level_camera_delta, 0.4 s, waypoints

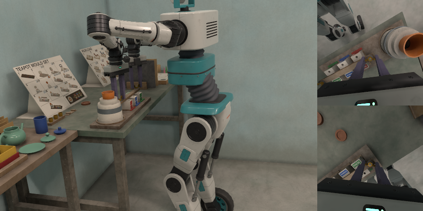R -149 404 1763, 0 100 0, 87 0 49, 39. L -217 404 1522, 1 100 0, -59 0 -81, 39. Base. Camera 496, -2 29 96, 100 6 0

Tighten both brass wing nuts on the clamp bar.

R500500500500580500461 L500500500501580501490 B500500500
